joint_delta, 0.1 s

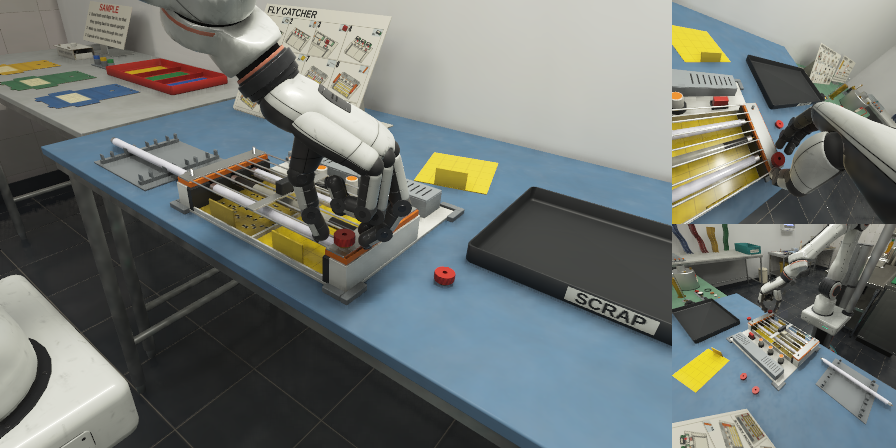R joints 15 -16 139 -51 40 57, 452 -169 89, -1 0 -100, 61 -79 -1, 35, tips 21 38 176, 34 94 178, 9 95 178, -14 57 94, -30 55 84. Torso joints 416. Base. Camera 69 -472 380, 67 55 -50, 64 -77 1

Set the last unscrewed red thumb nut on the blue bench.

R442555452409667681500t500500500i500500500m500500500r500500500l501500500 B500500500
